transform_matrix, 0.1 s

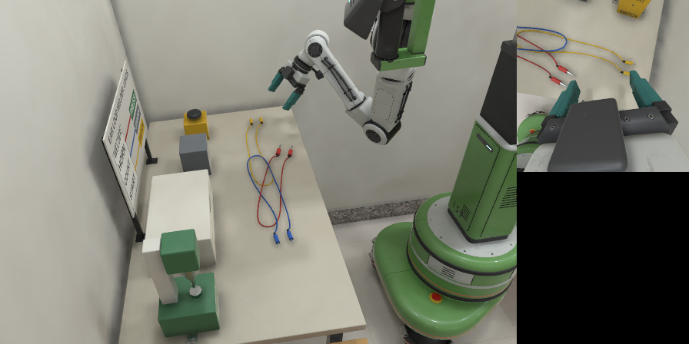R 588 -312 158, 58 0 -81, 33 -91 23, 94. Base. Camera 776 954 910, -5 -76 -65, -99 13 -7
matrix: 0.743 0.330 0.582 0.588 0.405 -0.914 0.002 -0.312 0.533 0.234 -0.813 0.158; gripper: 0.094
base: 0.000 0.000 0.000

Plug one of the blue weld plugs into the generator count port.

matrix: 0.692 0.345 0.635 0.618 0.442 -0.897 0.006 -0.288 0.571 0.276 -0.773 0.147
